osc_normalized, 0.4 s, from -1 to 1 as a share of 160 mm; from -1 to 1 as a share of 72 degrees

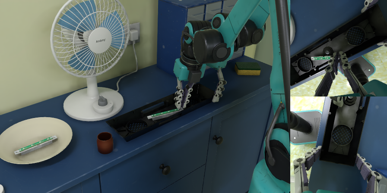R 406 -289 23, 8 23 -97, 95 -32 0, 100. L 424 -146 52, 17 -6 -98, -59 -81 -5, 5. Camera 37 644 599, 48 -71 -52, -83 -56 0

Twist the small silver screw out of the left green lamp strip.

[0.000, 0.000, 0.000, 0.000, 0.000, 0.000, -0.65, 0.009, 0.026, 0.008, -0.007, 0.002, 0.651, 1.00]
